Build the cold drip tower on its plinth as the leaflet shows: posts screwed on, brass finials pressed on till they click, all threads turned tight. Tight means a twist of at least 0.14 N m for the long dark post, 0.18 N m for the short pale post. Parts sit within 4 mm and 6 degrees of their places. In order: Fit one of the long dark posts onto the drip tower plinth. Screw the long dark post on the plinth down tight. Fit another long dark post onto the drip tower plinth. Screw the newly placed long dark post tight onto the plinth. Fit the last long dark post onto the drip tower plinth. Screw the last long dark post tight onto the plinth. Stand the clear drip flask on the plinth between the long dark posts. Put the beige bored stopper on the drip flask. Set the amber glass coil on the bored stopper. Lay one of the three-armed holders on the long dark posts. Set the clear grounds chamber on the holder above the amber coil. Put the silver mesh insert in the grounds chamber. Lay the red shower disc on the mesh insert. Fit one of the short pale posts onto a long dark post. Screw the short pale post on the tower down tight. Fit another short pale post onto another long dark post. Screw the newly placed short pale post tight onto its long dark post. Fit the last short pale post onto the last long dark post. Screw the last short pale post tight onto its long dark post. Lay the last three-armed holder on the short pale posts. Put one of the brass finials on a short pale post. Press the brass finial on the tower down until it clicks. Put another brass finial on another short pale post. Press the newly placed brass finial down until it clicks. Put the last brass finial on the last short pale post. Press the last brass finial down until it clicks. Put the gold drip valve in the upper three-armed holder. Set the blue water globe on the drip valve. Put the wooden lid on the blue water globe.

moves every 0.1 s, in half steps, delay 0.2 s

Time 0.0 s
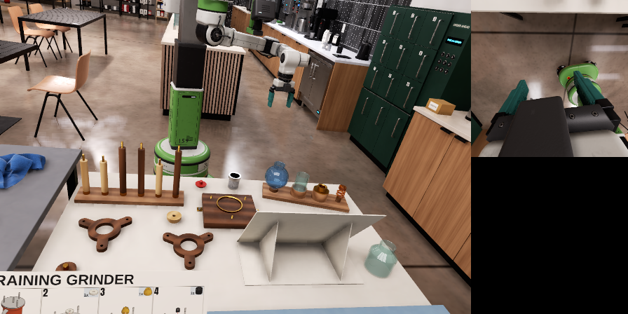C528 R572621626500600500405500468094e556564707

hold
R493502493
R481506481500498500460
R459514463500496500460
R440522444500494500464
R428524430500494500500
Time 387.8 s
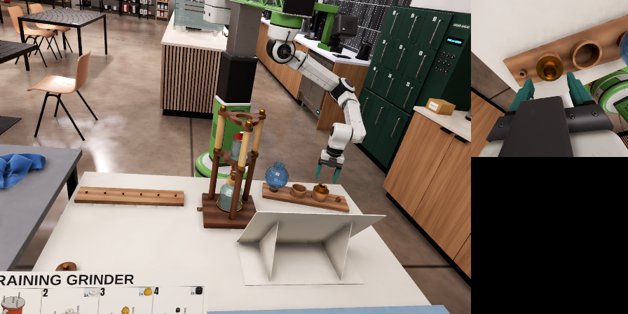C528 R627675552500600500403500523068e645590629

hold
R500514500
R500530502
R498544502
R500548502
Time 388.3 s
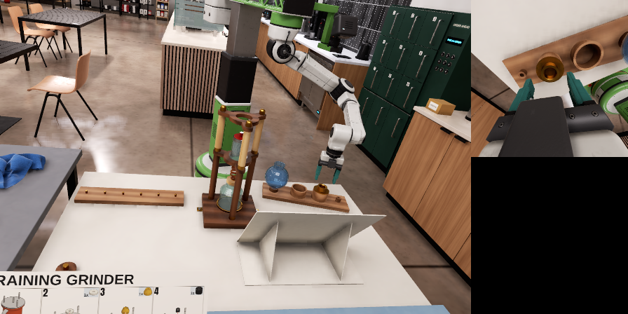C528 R627678552500600500403500523068e644591629

R500542500
R500528500
hold
R500502502
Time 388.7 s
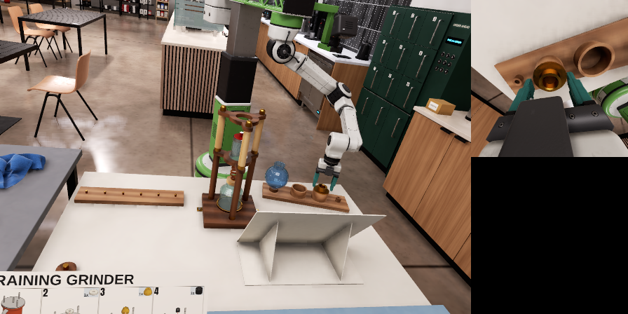C528 R627687552500600500403500523068e642596628

hold
R500500500500500500460
R500500500500500500460
R500500500500500500460
R500498500
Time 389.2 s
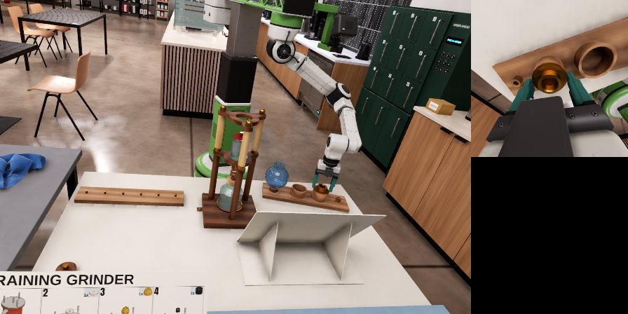C528 R627688553500600500403500523068e641597628

R500498500500500500460
R500498500500500500460
R500500500500500500460
R500500500500500500490
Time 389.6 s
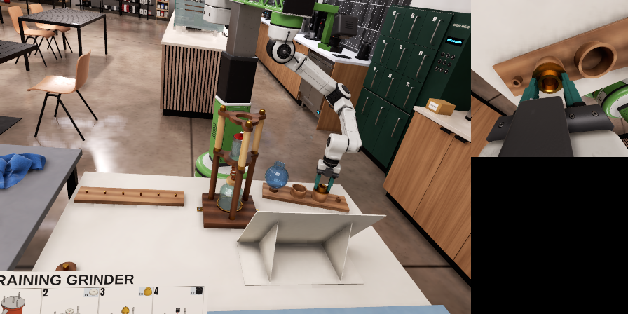C528 R627688553500600500403500523044e641597628

R500500500500500500490
R500500500500500500490
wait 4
R500484500
R500468500
R500452500e514472504
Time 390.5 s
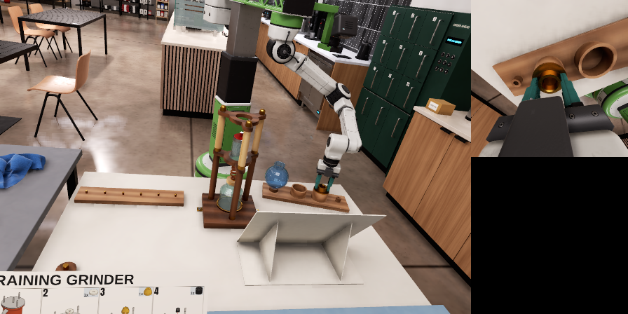C528 R627688553500600500403500523043e641597628

R498444500e515468505
R500440500e515468507
R499440496e514470502
R491436478500504500500e513468484
